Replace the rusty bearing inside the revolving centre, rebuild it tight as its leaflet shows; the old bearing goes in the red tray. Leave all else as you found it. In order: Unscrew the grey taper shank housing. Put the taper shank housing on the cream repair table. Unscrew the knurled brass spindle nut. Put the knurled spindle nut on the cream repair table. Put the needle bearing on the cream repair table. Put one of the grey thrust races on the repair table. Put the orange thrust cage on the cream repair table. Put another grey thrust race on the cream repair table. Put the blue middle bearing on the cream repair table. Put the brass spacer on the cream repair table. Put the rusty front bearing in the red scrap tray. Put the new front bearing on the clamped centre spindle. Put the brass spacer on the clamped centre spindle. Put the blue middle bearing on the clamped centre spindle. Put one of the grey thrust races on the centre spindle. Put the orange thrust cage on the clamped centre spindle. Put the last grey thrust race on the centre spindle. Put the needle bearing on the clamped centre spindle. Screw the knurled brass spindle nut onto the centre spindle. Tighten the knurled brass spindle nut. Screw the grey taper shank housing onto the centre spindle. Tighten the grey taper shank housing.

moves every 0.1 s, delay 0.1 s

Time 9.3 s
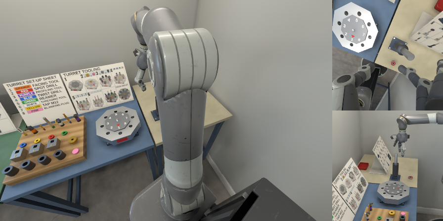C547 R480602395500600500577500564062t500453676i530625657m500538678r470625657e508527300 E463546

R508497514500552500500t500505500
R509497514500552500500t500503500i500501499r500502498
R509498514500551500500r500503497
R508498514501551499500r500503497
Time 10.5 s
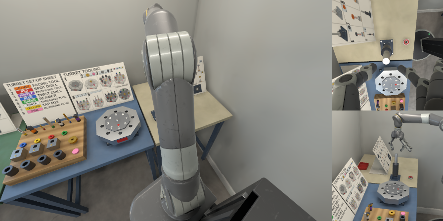C547 R489603411500600500531500405056t500459676i530623658m500538678r470623658e504532313 E463546

hold
hold
R500501501t500501500m500499500r500502498
R500508501t500505500m500495500
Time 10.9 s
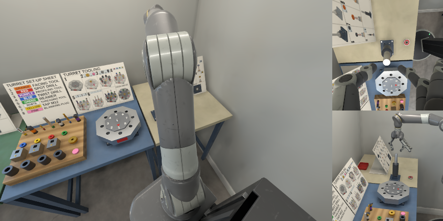C547 R489603411500600500531500405056t500459676i530623658m500538678r470623659e504532313 E463546

R500516502
R500526502t500505500m500495500
R500533501t500505500m500496500
R500536500t500504499i500501499m500495499r500502498
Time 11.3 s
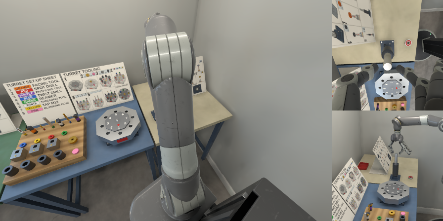C547 R489612412500600500531500405046t500463676i530623658m500533678r470622659e503532314 E463546

R500534500t500513497i500498501m500481495r500499500
R500528500t500504499i500501498m500495499r500502498
R500520499t500510498i500499500m500487497r500501499
R499510500t500496502i500503497m500509503r500505496
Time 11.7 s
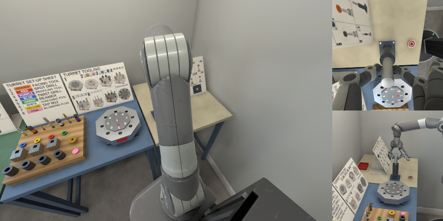C547 R490625412500600500531500405029t500471674i530619662m500523676r470619662e502533317 E463546

Ri500503497m500510503
Rt500494502m500512503r500505496
Rm500504500r500504496
Rt500505500i500509492m500494500
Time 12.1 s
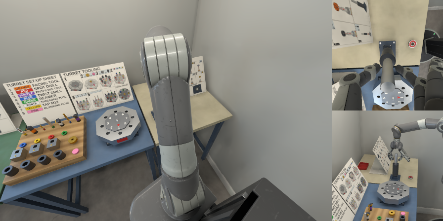C547 R489627412500600500531500405041t500468676i530616665m500533679r470623659e502534317 E463546

R500500499i500509492m500493499
R501501499t500506500m500494500
Rt500506500m500494500
Rt500505500m500494500
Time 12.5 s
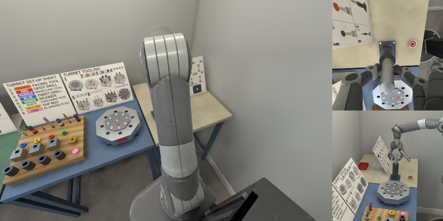C547 R490627412500600500531500405030t500473676i530620661m500526678r470625657e502534317 E463546

Rt500500499m500494500
R500500499t500502499m500498499
Rt500515495i500502498m500480492r500496504
Rt500527489i500499501m500464482r500493506
Rt500535483i500495504m500453472r500493506
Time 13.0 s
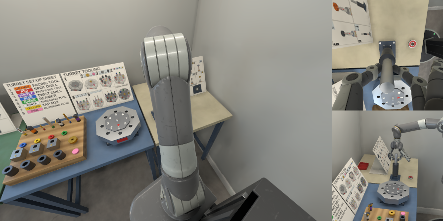C547 R490627411500600500531500405023t500475676i530619662m500521678r470624658e502534317 E463546

Ri500494505r500492506
Ri500493505r500492506
R500499499500497500500i500493505r500492506
R500499499500479500500i500494504r500492505
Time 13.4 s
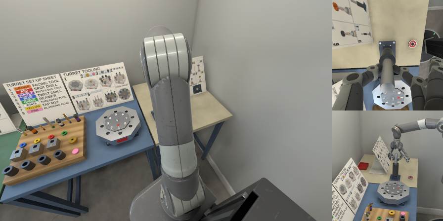C547 R490628411500600500533500406022t500476675i530611668m500521678r470612667e502534317 E463546

R500499499500460500500i500494504r500492505
R500499499500451500500r500492505
R500499499501449500500i500497502r500492505
R500499500501449500500e511499500
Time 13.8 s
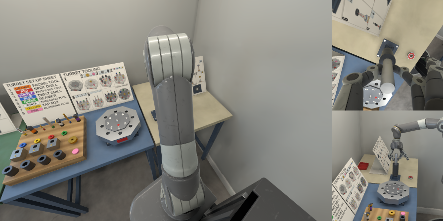C547 R490628412500600500579500438022t500476675i530606671m500521678r470604672e504534317 E463546

R500499500500450500500
R501499500500451500500
R500499500500451501500
R500499500500451501500
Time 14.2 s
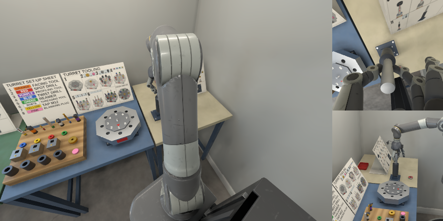C547 R490627412501600500600499510022t500476675i530605672m500521678r470600675e507533318 E463546

R500499500500451500500
R500499500500451500500
R500499500500451500500
R500499500500451500500
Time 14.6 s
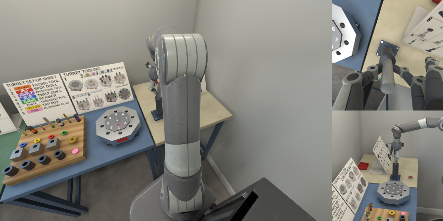C547 R490627412500600500566500575022t500476675i530605672m500521678r470600675e510533318 E463546

R500499500499451500500
R499499500499451501500
R499499500500451501500
R499499500500451500500e509500502
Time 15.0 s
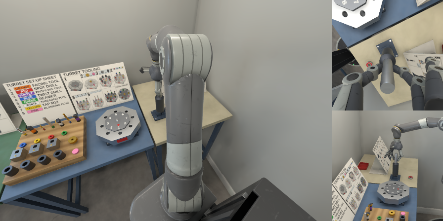C547 R489627412500600500497500600022t500476675i530605672m500521678r470600675e512534319 E463546

R499499500500451500500
R499499500499451500500
R499499499499451500500
R499499499500451500500
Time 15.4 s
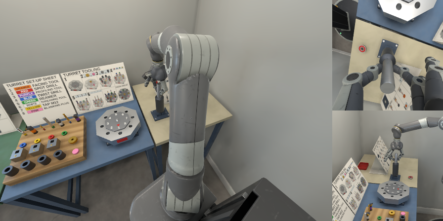C547 R489627412500600500429500571022t500476675i530605672m500521678r470600675e516534320 E463546

R499499499500451500500
R499499499500451500500
R499499499500451500500
R499499499500451499500
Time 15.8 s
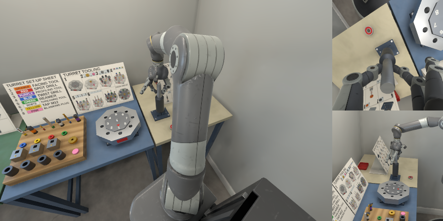C547 R489627412499600500400499503022t500476675i530605672m500521678r470600675e518534320 E463546

R499499499500451499500e510503504
R499499499499450500500
R500499499499449500500
R500499499500460500500
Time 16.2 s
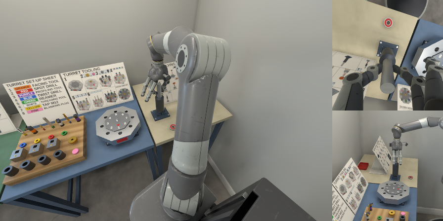C547 R489627411500600500433499426022t500476675i530605672m500521678r470600675e523535322 E463546

R500499499501481500500
hold
hold
Rt500525489m500463481r500499500
R499500499t500509497m500486495r500499500
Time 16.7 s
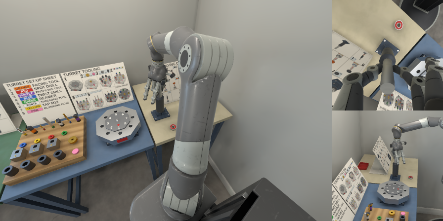C547 R489627412500600500446500416022t500476675i530605672m500521678r470599675e524535321 E463546

Rt500499500m500501500r500501500
R500500499500504499500t500498500m500502500r500501500
R500500499500522500500t500498500m500503500
R500500500500540500500t500498500m500503500
R500500500500548500500t500498500
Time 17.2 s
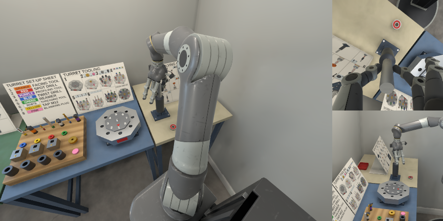C547 R489627411500600500434500425028t500473676i530605672m500524678r470600675e523535321 E463546

R500500500500550500500t500498499
R500500500500551500500
R500500501500550500500t500500499i500508494m500501500r500510494
R500500501500550500500t500500501i500514490r500513492
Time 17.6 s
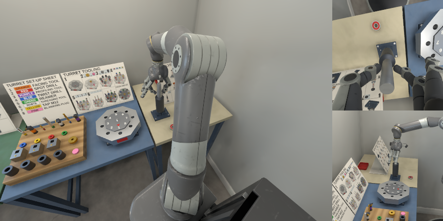C547 R489627411500600500400500490032t500471675i530605672m500526678r470600675e519534320 E463546

R500500500500550500500t500500501i500515489m500501500r500514491
R501499500500550500500i500512491m500501500r500512491
R500499500500550500500i500507494r500510492
R500500500500550500500r500509492e497499499
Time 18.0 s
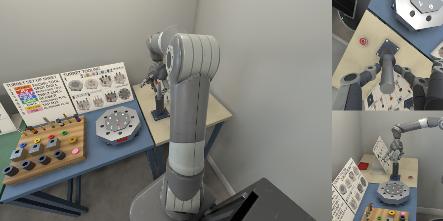C547 R489627412500600500428500570033t500470676i530621660m500527678r470616664e515534320 E463546

R500500500500549500500i500503497r500507494
R501500500500549500500
R500500500500550500500i500502498
R500500500500550500500i500504497
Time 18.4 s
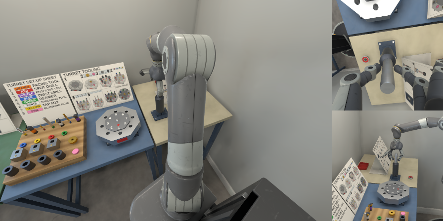C547 R489627412500600500487500599033t500470676i530622659m500527678r470624657e513534319 E463546

R500500500500550500500
R501500500500550500500i500502498
R500500499501550500500
R500500499500550500500
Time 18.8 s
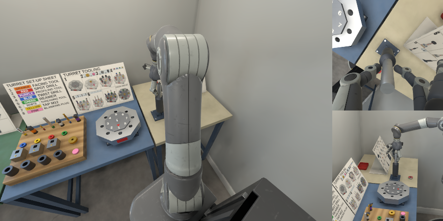C547 R490627412500600500560500580033t500470676i530625657m500527678r470625657e510534319 E463546

R500500499500550500500
R500500500500549500500
R500500500500549500500e497500499
R500500500500550500500
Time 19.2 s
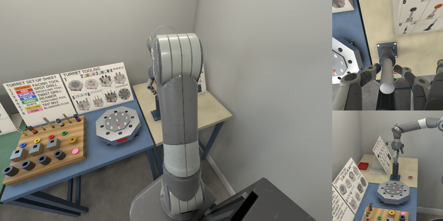C547 R490627412500600500600500507033t500470676i530625657m500527678r470625657e507533318 E463546

R501500500500550500500
R499500499500550500500
R499500499500550500500
R500500500500550500500
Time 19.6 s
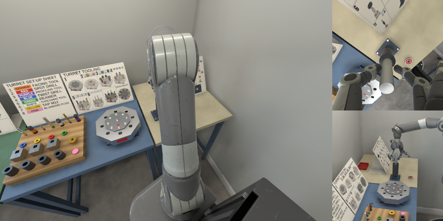C547 R490627411500600500582500443033t500470676i530625657m500527678r470625657e505533317 E463546

R500500500500550500500
R499500500499549500500
R500500500499536500500
R500500500500516499500
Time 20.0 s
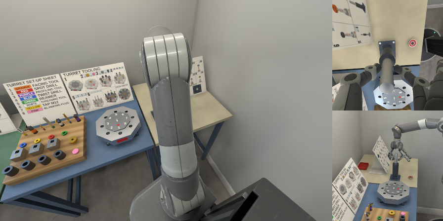C547 R489627411499600500520500402033t500471676i530625657m500527678r470625657e502534317 E463546

hold
hold
Rt500501500m500499500
Rt500505500m500495500
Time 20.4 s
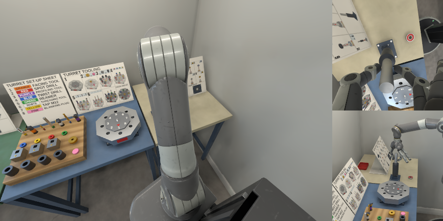C547 R489627411500600500506500400033t500471676i530625657m500527678r470625657e501534316 E463546

hold
Rt500505500m500495500
Rt500499500m500495500
Rt500507498i500499501m500490497r500499501
Rt500520492i500494505m500472487r500494505
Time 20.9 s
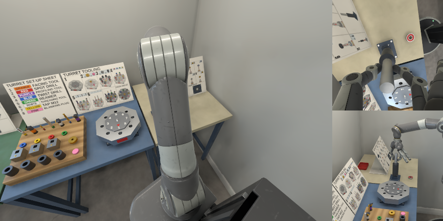C547 R489627411500600500506500400026t500473676i530625657m500522678r470625657e501534316 E463546

Rt500532486i500493506m500457476r500493506
Rt500534484i500493506m500454473r500492506
Ri500492506m500454473r500492506
R500499500t500533484i500492506r500492506
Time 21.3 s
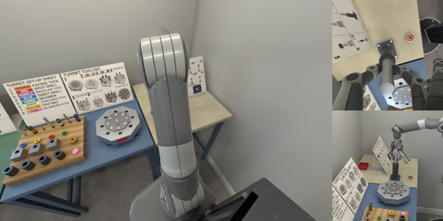C547 R489628411500600500506500400022t500475675i530618663m500520677r470617663e501534316 E463546

R500499500500487500500i500492506r500492505
R500499500500467500500i500492505r500492505
R500499500500454501500i500492505r500492505e510499501
R500499500500450501500r500492505
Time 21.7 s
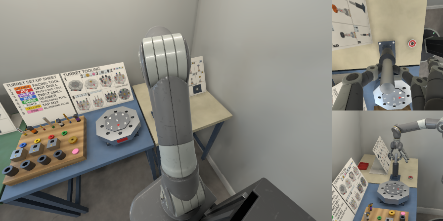C547 R489628411500600500538500407022t500476675i530607670m500521677r470607670e502534317 E463546

R500499500500451500500i500494503r500492505
R500499500501451500500
R500499501501451500500i500495502r500496502
R500499501500450500500i500495502
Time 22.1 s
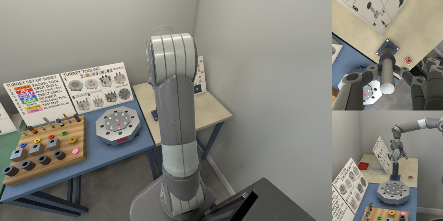C547 R490627412500600500591500459022t500476675i530600674m500521677r470599675e505533317 E463546

R500499501500450500500i500495502
R500499501500451501500r500498500
R500499501500451501500
R499499501500451500500
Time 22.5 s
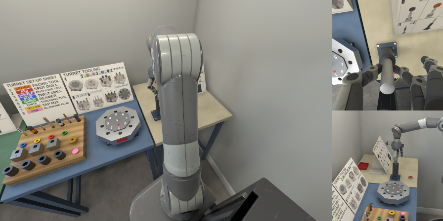C547 R490627412500600500595500533022t500476675i530596676m500521677r470596676e508533318 E463546

R499499500500451500500e510500502
R499499500500451500500
R499499500500451501500
R499499500499450501500
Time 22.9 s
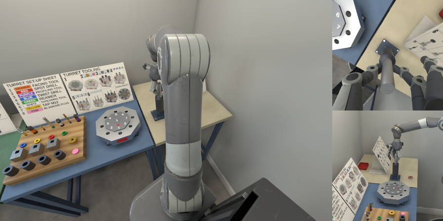C547 R490627412500600501538499592022t500476675i530595676m500521677r470595676e512533319 E463546

R499499500499450500500
R499499500500451500500
R499499500500451500500
R499499500500451500500
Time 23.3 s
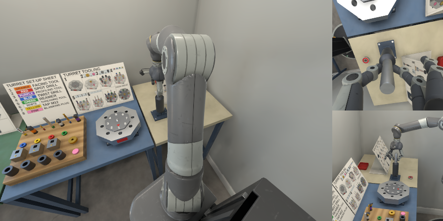C547 R489627412500600500464500593022t500476675i530595676m500521677r470595676e514534319 E463546

R499499500499451500500
R499499500499451500500
R499499500500451500500
R499499499500450500500
